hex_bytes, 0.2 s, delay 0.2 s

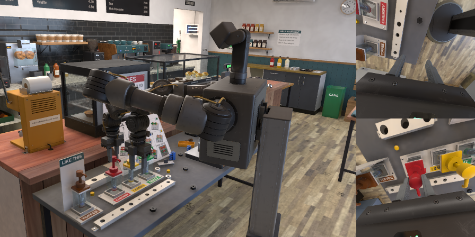R -306 642 1386, 0 100 0, 61 0 80, 30. L -152 582 1158, 0 100 0, 82 0 -57, 53. Base. Camera 856, 1 29 96, 100 -3 0

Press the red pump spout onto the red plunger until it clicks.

80080080080080080093D800800800800800800843800800800
